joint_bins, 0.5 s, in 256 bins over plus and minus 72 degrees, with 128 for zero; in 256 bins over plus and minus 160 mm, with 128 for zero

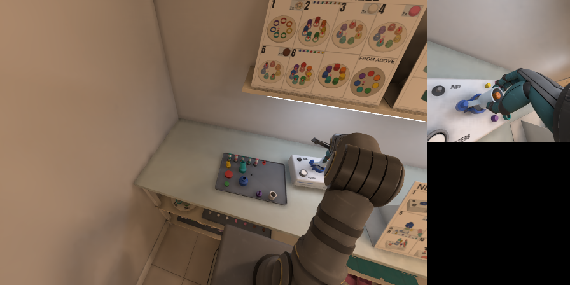R joints 4 32 -17 95 -13 20 35, 563 -189 148, 0 1 -100, 77 -64 -1, 26, tips 13 19 104, 21 57 106, 5 58 105. Torso joints 584. Base. Head 17 49. Camera 15 181 734, 63 19 -75, 29 -96 0

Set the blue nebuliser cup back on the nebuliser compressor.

128 128 128 128 128 128 128 35 128 130 127 127 127 128 127 126 128 128 128 128 128 128 128
